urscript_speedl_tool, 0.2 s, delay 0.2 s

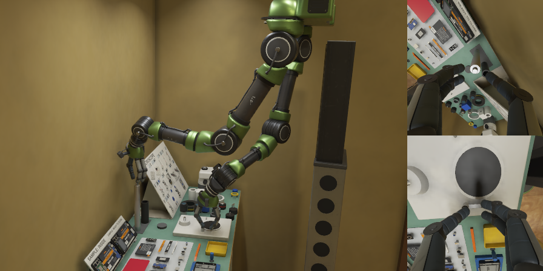R 34 758 1513, 0 100 0, 99 0 -15, 20, tips 0 -18 145, 12 19 147, -12 18 146. L -271 563 1547, 3 100 -3, -66 5 75, 38, tips 0 28 146, 12 -27 147, -12 -27 147. Base. Camera 1591, 1 23 97, 100 -3 0

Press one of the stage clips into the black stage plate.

speedl(in_tool([0.004, 0.003, 0.015, 0.00, 0.00, 0.00]), a=5) # right
rq_move(213) # right
set_thumb([0.000, 0.000, 0.000]) # right
set_index([0.000, 0.000, 0.000]) # right
set_middle([0.000, 0.000, 0.000]) # right
speedl(in_tool([-0.002, 0.000, -0.001, 0.00, 0.00, 0.00]), a=5) # left
rq_move(178) # left
set_thumb([0.000, 0.000, 0.000]) # left
set_index([0.000, 0.000, 0.000]) # left
set_middle([0.000, 0.000, 0.000]) # left
set_base([0.000, 0.000, 0.00])
